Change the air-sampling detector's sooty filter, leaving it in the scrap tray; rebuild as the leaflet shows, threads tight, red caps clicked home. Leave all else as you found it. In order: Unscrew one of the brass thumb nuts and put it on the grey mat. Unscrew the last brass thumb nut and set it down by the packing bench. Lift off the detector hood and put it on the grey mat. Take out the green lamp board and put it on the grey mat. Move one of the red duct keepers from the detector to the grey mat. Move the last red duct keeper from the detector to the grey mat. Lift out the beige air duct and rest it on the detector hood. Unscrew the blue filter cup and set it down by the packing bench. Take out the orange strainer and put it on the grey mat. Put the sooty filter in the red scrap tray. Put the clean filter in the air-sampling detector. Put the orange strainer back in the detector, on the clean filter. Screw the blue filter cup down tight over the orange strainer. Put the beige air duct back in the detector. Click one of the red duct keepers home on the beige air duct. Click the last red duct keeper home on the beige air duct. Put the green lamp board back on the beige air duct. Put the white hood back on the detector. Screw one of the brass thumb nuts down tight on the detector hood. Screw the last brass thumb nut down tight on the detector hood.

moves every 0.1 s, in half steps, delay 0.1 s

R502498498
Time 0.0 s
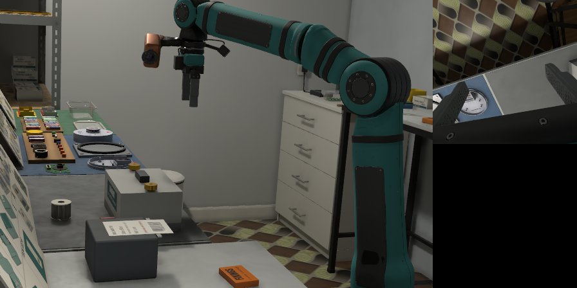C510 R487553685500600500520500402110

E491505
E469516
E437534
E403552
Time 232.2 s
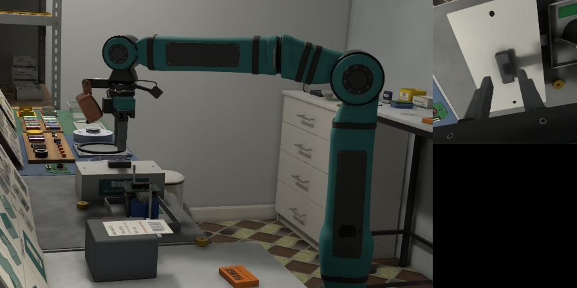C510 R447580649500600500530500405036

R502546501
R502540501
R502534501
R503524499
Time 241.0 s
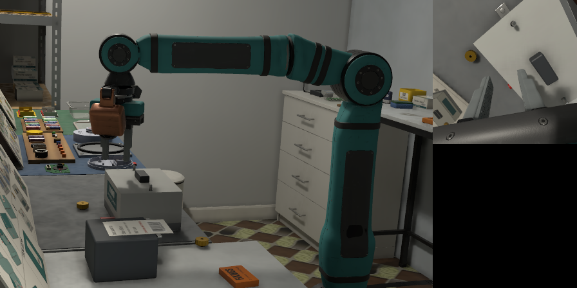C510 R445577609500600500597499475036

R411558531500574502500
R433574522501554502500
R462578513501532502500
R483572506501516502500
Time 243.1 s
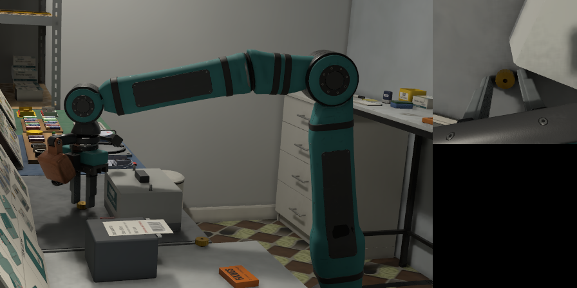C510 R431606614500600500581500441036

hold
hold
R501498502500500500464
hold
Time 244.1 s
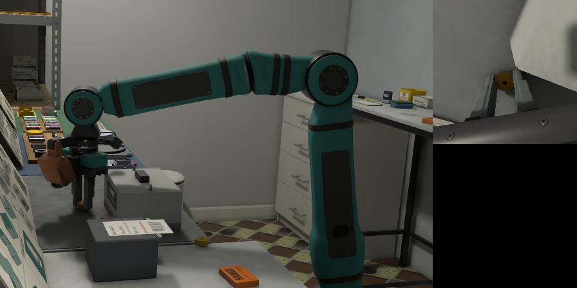C510 R431607614500600500581500441024

R502418499
R503390500
R507368502500492500500
R512362503500480500500
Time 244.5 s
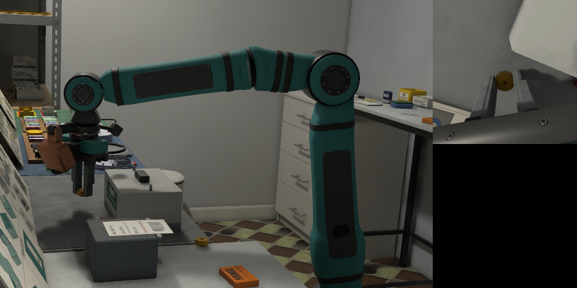C510 R431594614500600500581500441024

R527374507500450500500
R542396512500418500500
R554434517500394500500
R559464521500382500500
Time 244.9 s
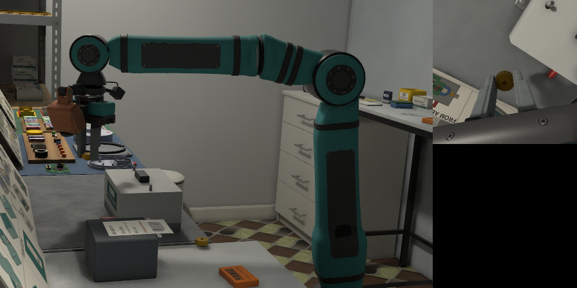C510 R435574615500600500595500468024

R561486520500376500500
R560494522502374500500
R562496521502374500500
R561498520502376499500
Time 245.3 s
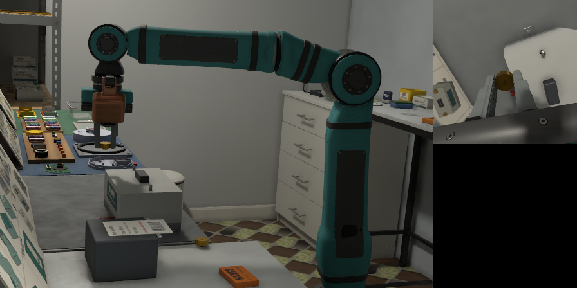C510 R445572619499600500593501537024

R560498519501378498500
R557500518501382498500
R550512516500398500500
R542526513500418500500
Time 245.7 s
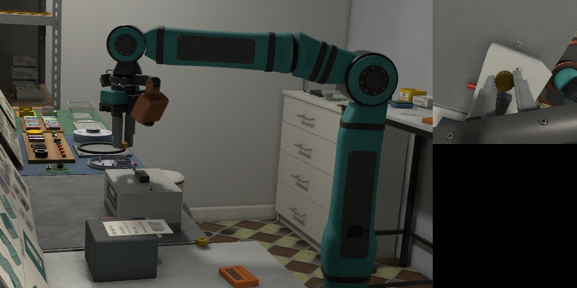C510 R454572622500600500548500588024

R528536509500446500500
R516536505502470499500
R507530502
R504520499500496500500
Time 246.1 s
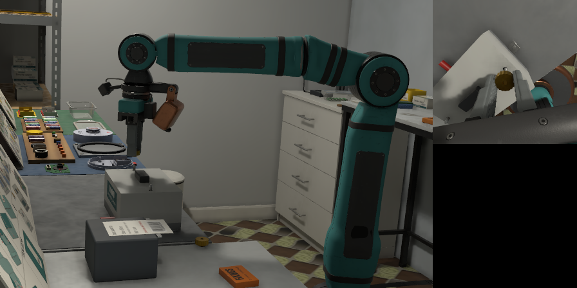C510 R458578623500600500519500598024

R502510500
hold
hold
hold
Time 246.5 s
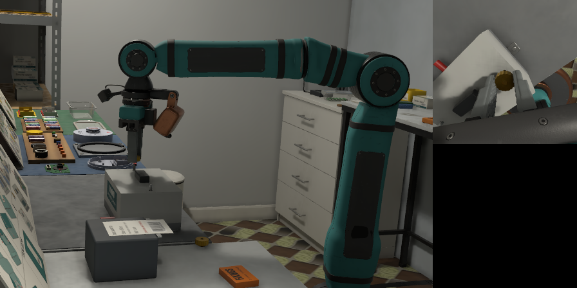C510 R458580623500600500518500598024

R502498500
R502500500
R502504500
R502508500
R502512500
R502512500
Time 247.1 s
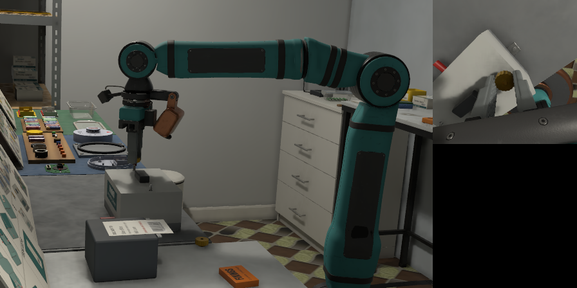C510 R458581623500600500518500598024

R504512499
R502514500
R502512500
hold
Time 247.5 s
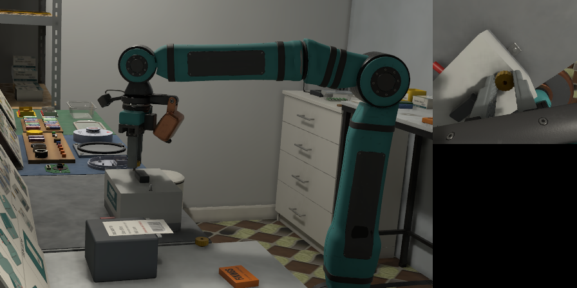C510 R458584623500600500518500598024

hold
hold
R502498500
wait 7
R502500500500546500505
R500500502500592500500
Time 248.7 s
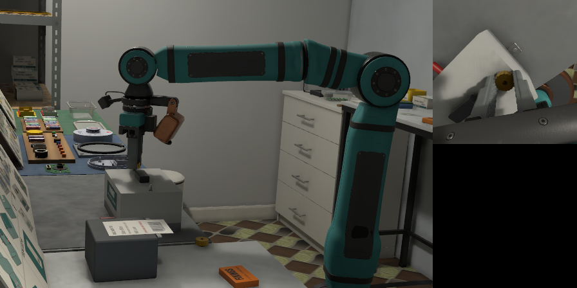C510 R459584623500600500519500598024

R500502502500630500500
R501502502500642500500
R501502502500646500500
R501500501500648500500
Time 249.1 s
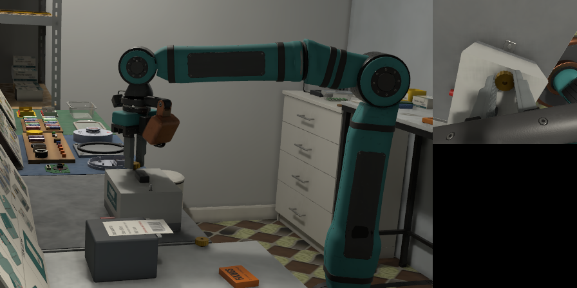C510 R459584623500600500577500564024

R502500501500648500500
R502500501500648500500
R502500500500646500500
R500500500500646500500
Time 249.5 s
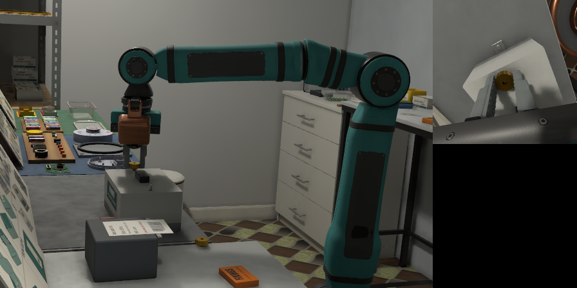C510 R459584623500600500599500485024

R501500502500646500500
R501500502500648500500
R501500502500648500500
R502500501500648500500
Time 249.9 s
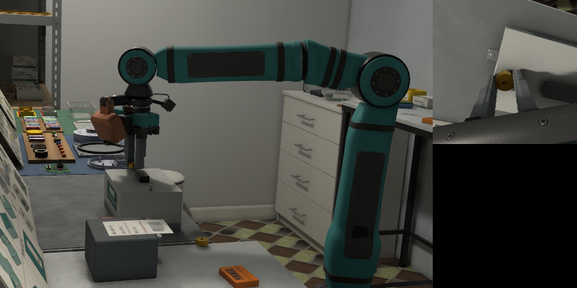C510 R459584623500600500556500417024

R502500501500648500500
R502500501500648500500
R502500500500648500500
R500500502500648500500
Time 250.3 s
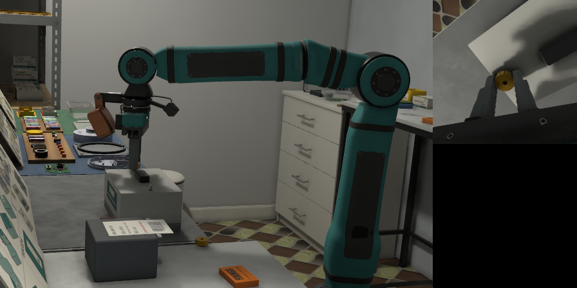C510 R459584623500600500475500403024

R501500502500646500500
R501500502500646500500
R501498501500646500500
R502498501500648500500
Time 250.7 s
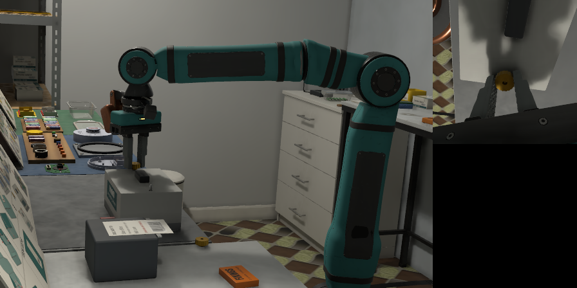C510 R459584623500600500412500453024

R502498501500648500500
R502498500500648500500
R500498500500646500500
R500498502500646500500
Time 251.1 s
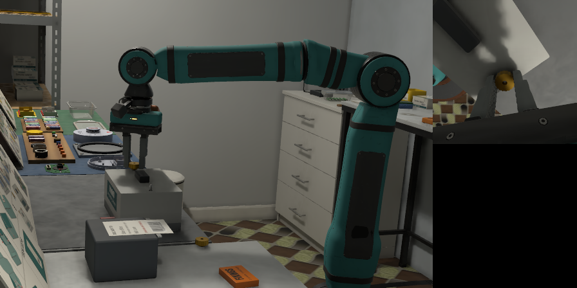C510 R459584623500600500406500535024

R501498502500646500500
R501498502500640500500
R502498501500600500500
R502498501500556500500
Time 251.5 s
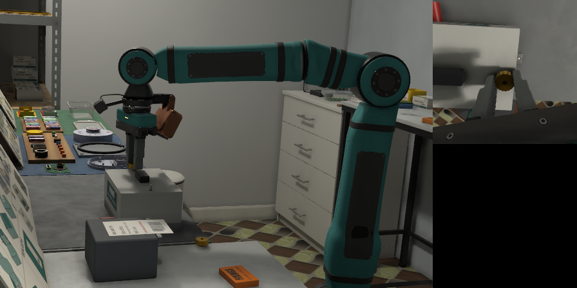C510 R459584623500600500461500592024

hold
hold
hold
hold
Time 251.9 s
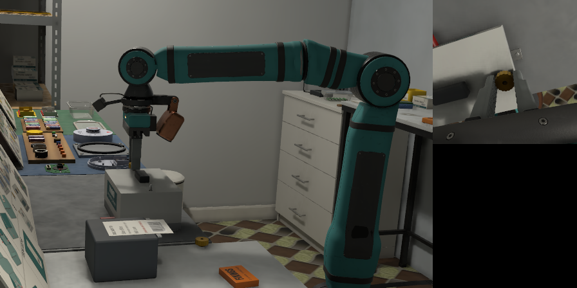C510 R459584623500600500475500597024

R502498500500454500510
R502498500500406500509
R502498501500368500500
R502498501500356500500
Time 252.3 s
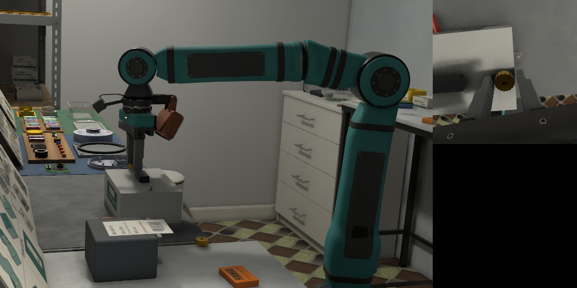C510 R459584623500600500440500580033

R502498501500354500500
R502498499500354500500
R502498499500354500500
R502498499500354500500
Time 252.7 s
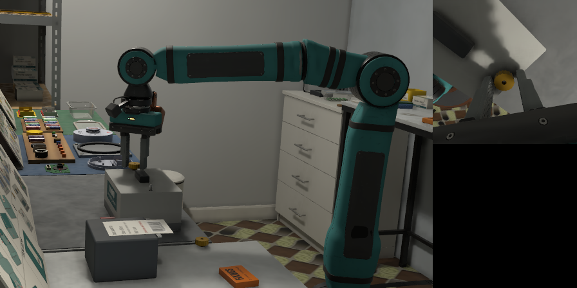C510 R458584623501600500400501509033

R502498500500354502500
R502498500500354502500
R502498501499354502500
R503498499500354500500
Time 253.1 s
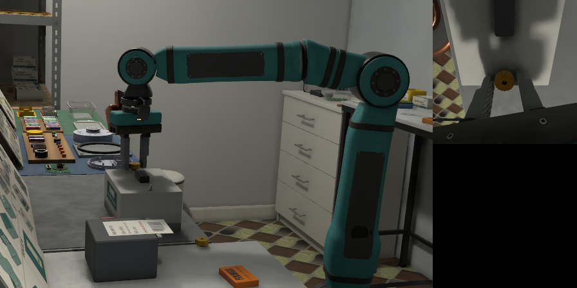C510 R458584623500600500434500425033

R503498500500354500500
R503496500500354500500
R503496501500354500500
R502498500500354500500
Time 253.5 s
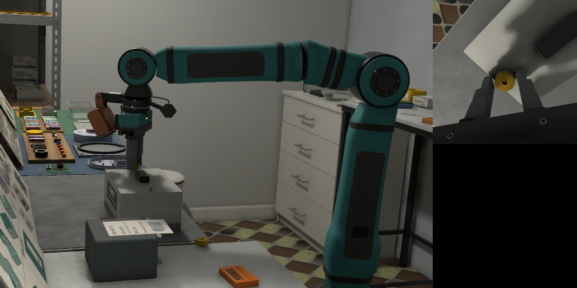C510 R458584623500600500501500400033

R502498500500354500500
R502498500500354500500
R502498501500354500500
R502498501500354500500
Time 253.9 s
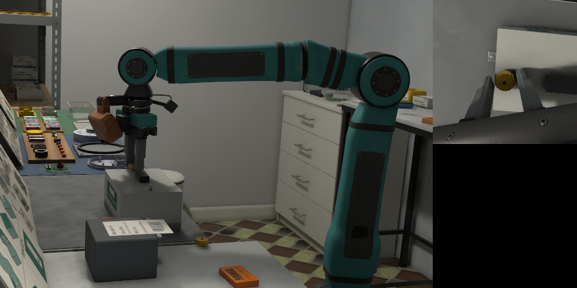C510 R458584623500600501575500433033

R503498500499354499500
R502498499499354498500
R502498499500352500500
R502498500500352500500
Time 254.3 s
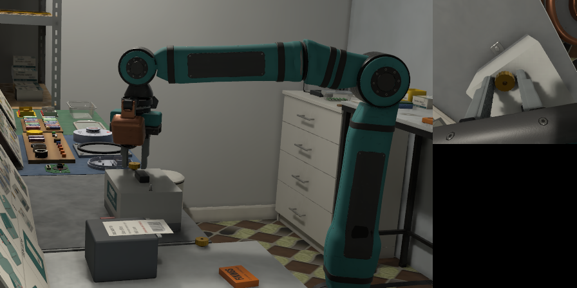C510 R458584623500600500599500511033

R502498500500354500500
R502498501500354500500
R502498501500354500500
R503498500500362500500
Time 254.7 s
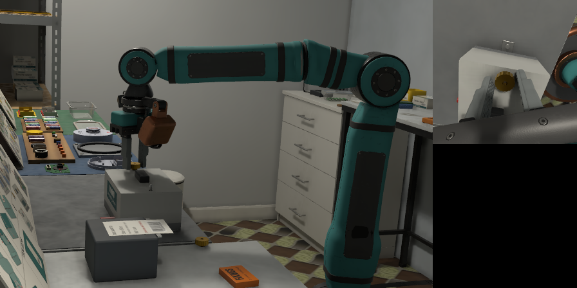C510 R458584623500600500558500581033

R502498499500400500500
R502498499
R502498499502480499500
hold
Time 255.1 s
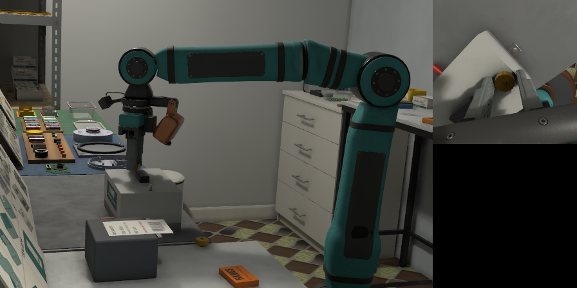C510 R458584623500600500519500598033

hold
R502498500500500500500
hold
R502498500500526500487
R502498500500570500500
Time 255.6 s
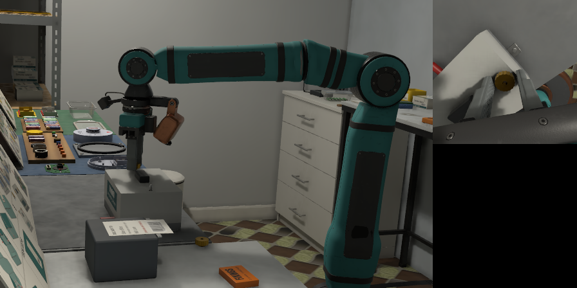C510 R459584623500600500520500598027

R502498500500612500500
R502498499498636501500
R503498501498644501493
R503498500498646501504
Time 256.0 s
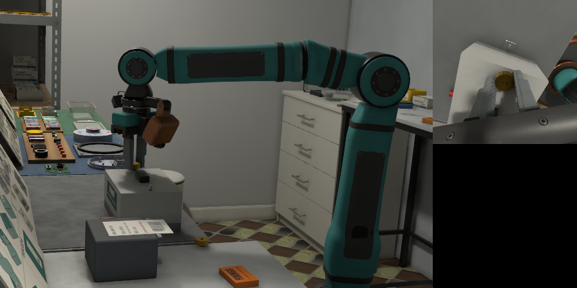C510 R459584623500600500578500563026

R502498501500646500500
R502498501499646502500
R502498501499646502500
R502498500500646502500
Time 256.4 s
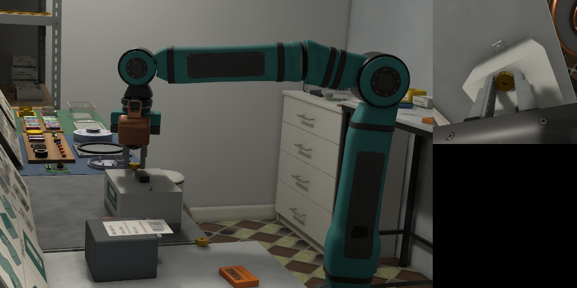C510 R459584623500600500599500485026

R502498500500646502500
R502498499501646502500
R501498502501646502500
R501498501501646501500
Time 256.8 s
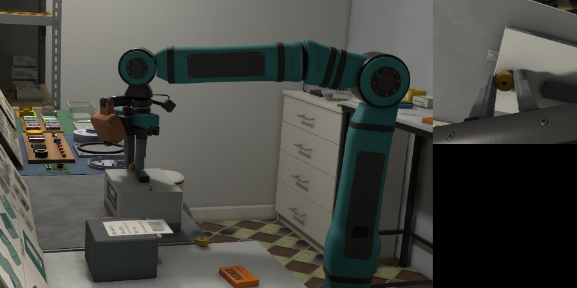C510 R459584623500600500555500417026

R502498501502646501500
R502498501502648501500
R502498500500648500500
R502498500500646500500
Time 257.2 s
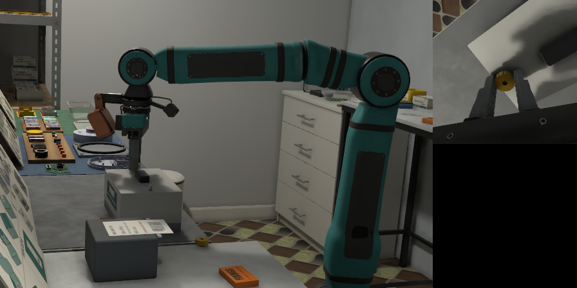C510 R459584623500600500475500403026

R502498499500646500500
R503498501502646499500
R501498502500646500500
R502498501500646500500
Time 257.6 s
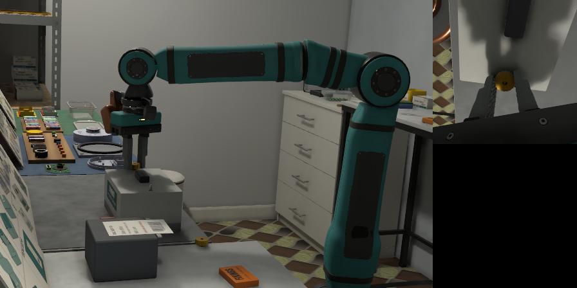C510 R459584623500600500411500453026

R502498501500646500500
R502498501500646500500
R502498500500648500500
R502498500500648500500
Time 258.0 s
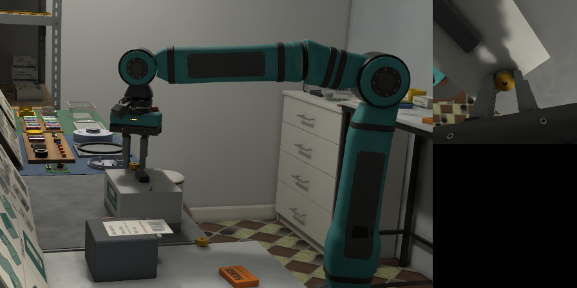C510 R459584623500600500406500534026

R503498501500646500500
R503496501500646500500
R501496501500622500500
R502496501500578500500
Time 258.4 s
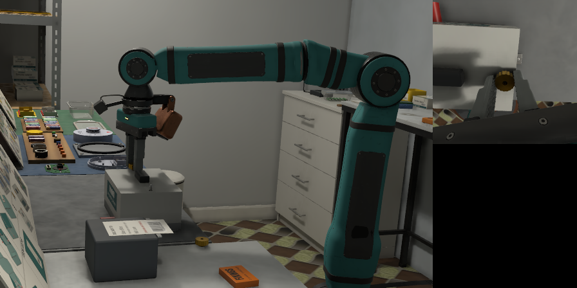C510 R459584623500600500461500592026

hold
hold
hold
hold
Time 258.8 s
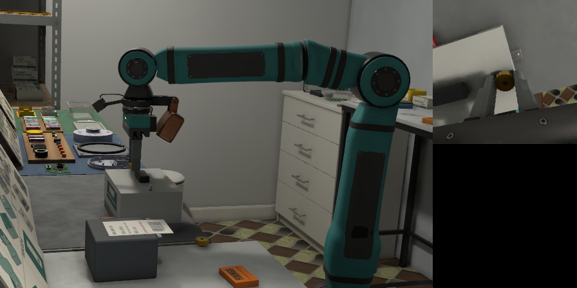C510 R459584623500600500475500597026

R502496500500454500510
R502496500500408500507
R502498501500370500500
R503498499500356500500
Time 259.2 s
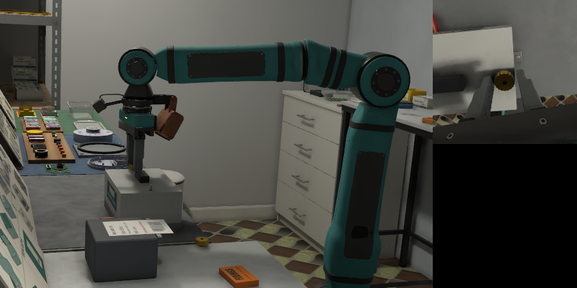C510 R459584623500600500440500580033

R503498500500354500500
R503498500500354500500
R502498499500354500500
R502498499500354500500
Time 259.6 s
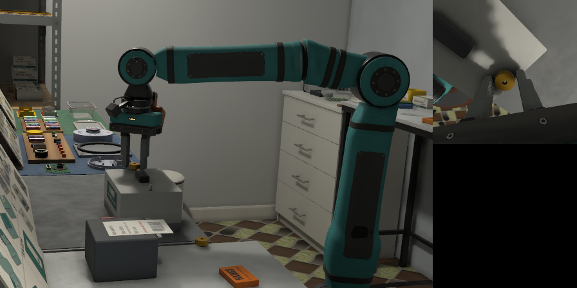C510 R459584623501600500400501509033

R502498500500354500500
R502498500500354502500
R502498501499354502500
R502498501499352502500
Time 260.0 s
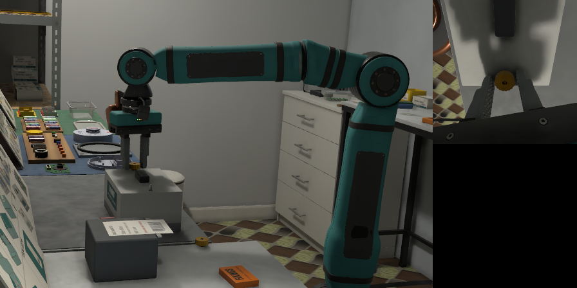C510 R459584623500600500426500432033

R501498501500352500500
R503498500500354500500
R502498499500354500500
R502498500500354502500
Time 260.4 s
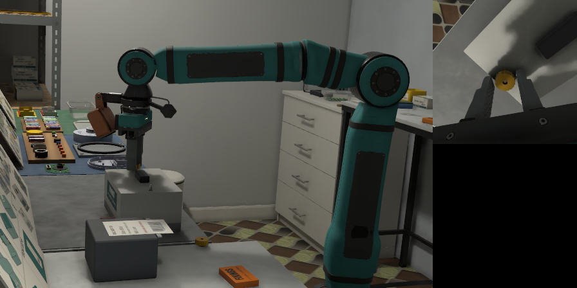C510 R459584623500600500501500400033

R502498500500354502500
R502498500500354500500
R502498501500354500500
R502498501500354500500
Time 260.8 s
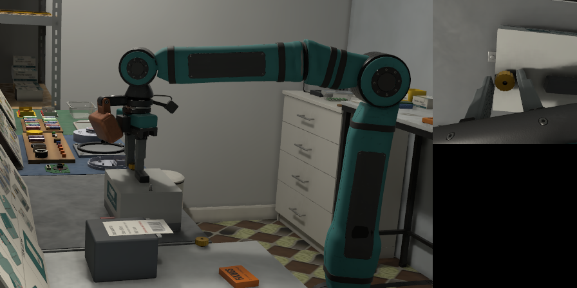C510 R458584623500600500575501434033

R503498500500354500500
R502496499500354500500
R502498499499354498500
R502498500500354498500
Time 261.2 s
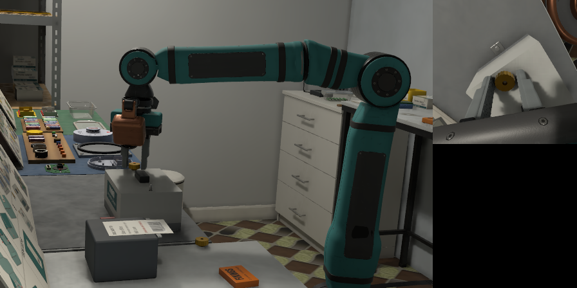C510 R458584623499600500599501511033

R502498500500354498500
R502498501500354500500
R503498499500352500500
R503498500500360500500
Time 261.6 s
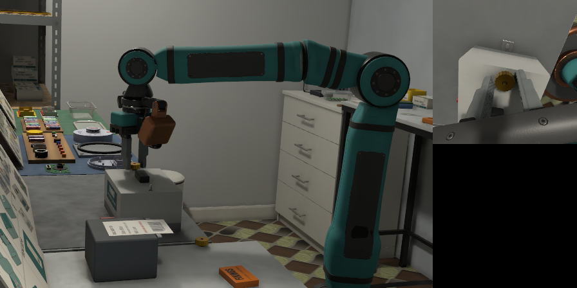C510 R459584623500600500559500581033

R502498499500400500500
R502498499500446500500
hold
hold
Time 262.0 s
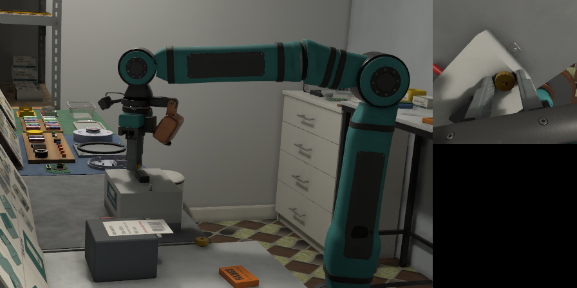C510 R459584623500600499518500598033

hold
hold
R502498500500546500487
R502498500500592500500
R502498500500630500500
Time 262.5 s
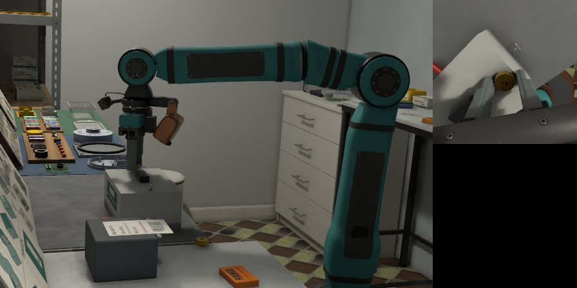C510 R459584623500600500529500596025

R503498501500642500500
R501498502501646502494
R501498501501646501500
R502498501500646500500
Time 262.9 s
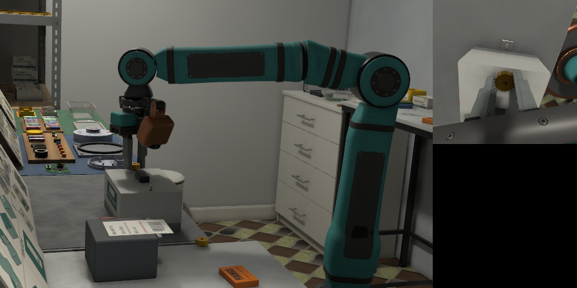C510 R459584623500600500589500546025

R502498501500646500500
R502498500500648500500
R502498500500648500500
R502498499500646500500
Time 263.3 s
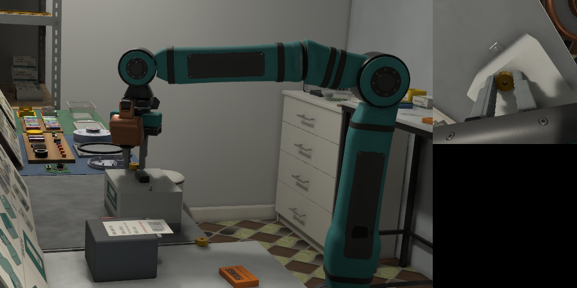C510 R459584623500600500594500465024

R502498499500646500500
R502498499500646500500
R500498500500646500500
R502498501500646500500
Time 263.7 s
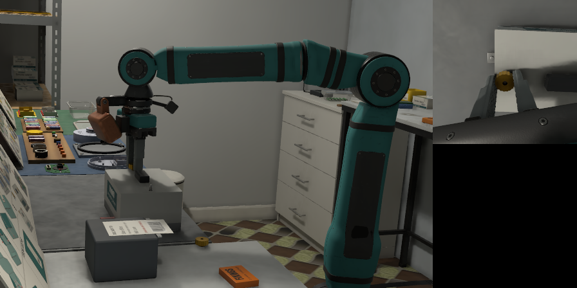C510 R459584623500600500537500407024

R502498501500646500500
R502498500500646500500
R502498500500646500500
R500498500500646500500
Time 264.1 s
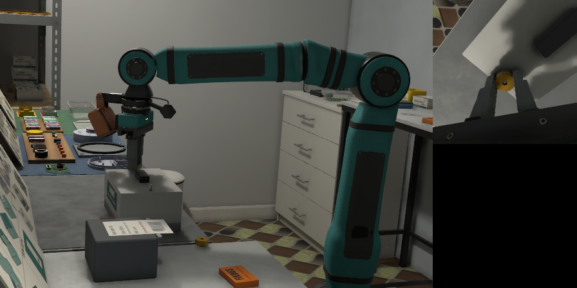C510 R459584623500600500456500410024

R501498502500648500500
R501498501500648500500
R502498501500646500500
R502498501500646500500
